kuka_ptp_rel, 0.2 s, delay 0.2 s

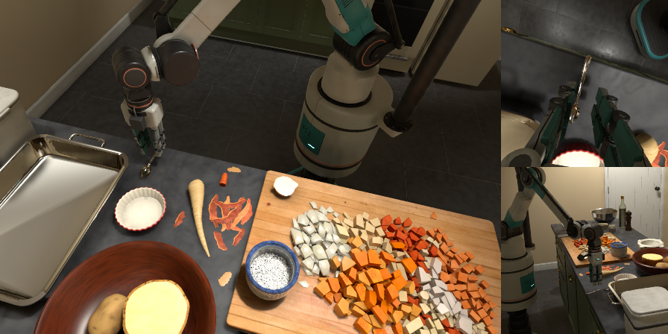R joints 6 40 130 0 90 125, 689 -71 67, 0 0 -100, -76 66 0, 30. Torso joints 142. Camera 794 569 750, -35 -51 -79, -86 52 5

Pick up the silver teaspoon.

PTP_REL {A1 0.15, A2 0.56, A3 0.40, A4 0.04, A5 0.06, A6 0.16}
